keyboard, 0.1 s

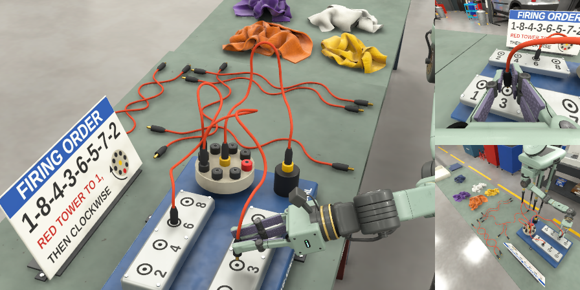R 49 774 814, -93 36 8, 9 0 100, 16. Base. Camera 911, 0 57 82, 100 0 0

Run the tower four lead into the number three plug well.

> x16
